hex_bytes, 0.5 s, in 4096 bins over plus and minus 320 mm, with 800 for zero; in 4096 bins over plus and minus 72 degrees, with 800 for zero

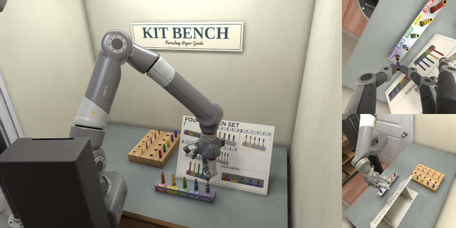R 106 728 886, -1 100 7, -23 -7 97, 5, tips 0 -17 175, 30 108 170, 0 11 177, -30 99 175. Base. Camera 875, -3 45 89, 100 6 0

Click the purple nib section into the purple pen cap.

8037F888B8167FA8E5FFF8008347E08007E280F8007AC7CE8007E4809800800800
